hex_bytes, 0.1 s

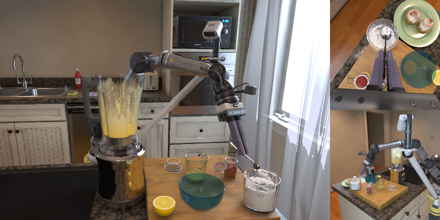R 225 284 641, 24 85 -47, -81 -9 -58, 6. Camera 464, 0 25 97, 100 -1 0

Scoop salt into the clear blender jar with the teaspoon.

82D7F87F4824726805FEB
